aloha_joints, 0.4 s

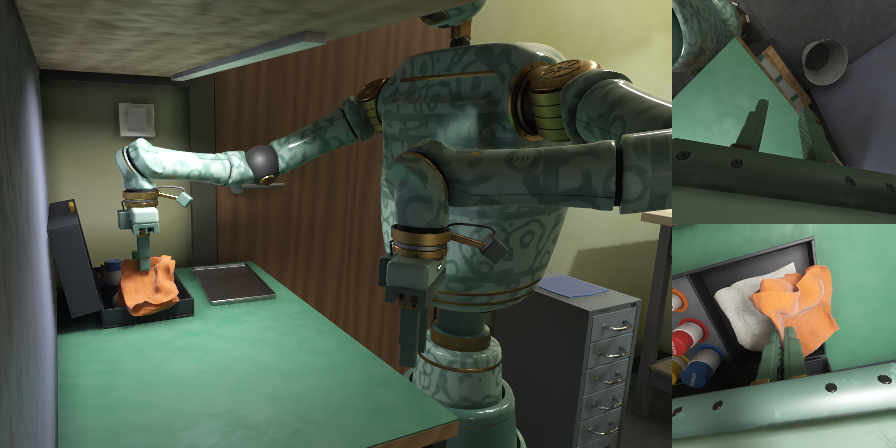R joints 60 30 -42 62 91 -119 60, 580 -319 106, 0 1 -100, 5 100 1, 3. L joints 66 67 -76 123 104 -102 34, 377 298 133, 1 0 -100, 80 60 1, 36. Torso joints 363. Base. Camera 764 761 404, -50 -85 -19, -86 50 3
[1.152, 1.168, -1.324, 2.143, 1.823, -1.782, 0.596, 0.33, 1.051, 0.527, -0.738, 1.088, 1.595, -2.085, 1.047, 0.03, 0.363, 0.000, 0.000, 0.000]

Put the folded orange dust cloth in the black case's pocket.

[1.152, 1.168, -1.324, 2.143, 1.823, -1.781, 0.595, 0.33, 1.019, 0.550, -0.713, 0.970, 1.505, -1.948, 0.853, 0.00, 0.363, 0.000, 0.000, 0.000]
